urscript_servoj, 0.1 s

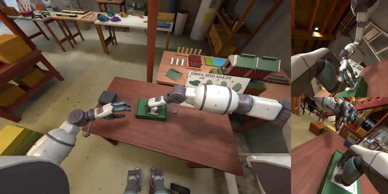R joints 66 54 -87 120 68 -40 -13, 464 -56 96, 1 5 -100, 21 98 5, 28, tips 21 34 153, 30 82 155, 6 82 154. L joints -9 43 -5 124 126 -47 -86, 396 123 205, 25 -77 -58, -17 56 -81, 60, tips 21 -18 153, 30 -98 155, 6 -98 154. Torso joints 554. Base. Head 0 54. Camera 120 0 745, 59 0 -81, 0 -100 0
servoj([1.1510, 0.9363, -1.5231, 2.1014, 1.1828, -0.6946, -0.2251]) # right
rq_move(195) # right
set_thumb([0.021, 0.034, 0.153]) # right
set_index([0.030, 0.082, 0.155]) # right
set_middle([0.006, 0.082, 0.154]) # right
servoj([-0.1607, 0.7434, -0.0810, 2.1562, 2.1971, -0.8253, -1.5058]) # left
rq_move(127) # left
set_thumb([0.021, -0.018, 0.153]) # left
set_index([0.030, -0.098, 0.155]) # left
set_middle([0.006, -0.098, 0.154]) # left
set_torso([0.554])
set_base([0.000, 0.000, 0.0000])
set_head([0.0005, 0.9416])

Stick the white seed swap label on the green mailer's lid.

servoj([1.1437, 0.9322, -1.5255, 2.0938, 1.1789, -0.6882, -0.2289]) # right
servoj([-0.1605, 0.7427, -0.0817, 2.1546, 2.1972, -0.8257, -1.5061]) # left
set_base([0.000, 0.000, 0.0001])
